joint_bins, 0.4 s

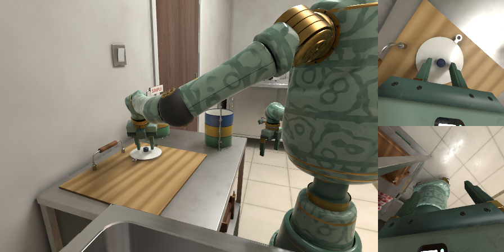R joints 4 -1 -8 98 41 -121 49, 362 -196 772, 0 0 -100, 0 -100 0, 110. L joints 42 49 -41 71 91 -79 -5, 542 405 888, 28 -20 -94, -57 -82 1, 44. Torso joints 403. Base. Camera -239 749 1251, 77 -56 -31, -59 -81 0

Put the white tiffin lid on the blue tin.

128 128 128 128 128 128 128 255 128 124 127 123 125 131 125 102 128 128 128 128
